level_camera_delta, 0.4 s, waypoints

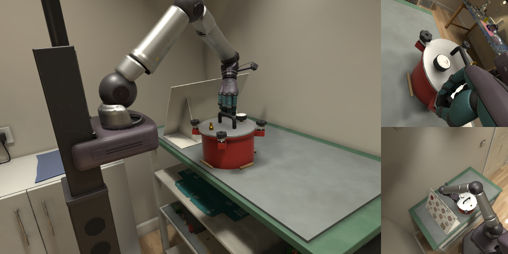R 152 313 1044, 0 100 -1, -21 -1 -98, 20, tips 11 27 124, 20 59 125, 4 64 126, -12 52 120, -28 57 109. Base. Camera 471, -3 33 94, 100 8 0

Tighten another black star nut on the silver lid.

R500499500500500500484t508542481i500479491m501479490r500498499l500500500 B500500500
